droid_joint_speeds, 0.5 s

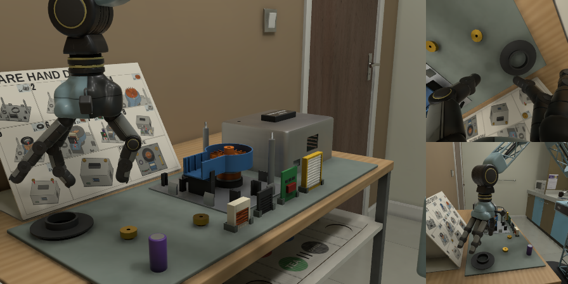R joints -6 42 24 92 -21 50 -19, 728 276 98, 0 -1 -100, 54 84 -1, 69, tips 0 -47 176, 30 124 157, 0 45 178, -30 125 157. Torso joints 521. Camera 14 625 339, 73 -64 -24, -66 -75 -1

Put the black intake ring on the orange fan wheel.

[-0.12, 0.14, 0.05, -0.16, -0.09, 0.05, 0.01, 0.54, 0.000, 0.000, 0.000, 0.000, 0.000, 0.000, 0.000, 0.000, 0.000, 0.000, 0.000, 0.000, -0.001]
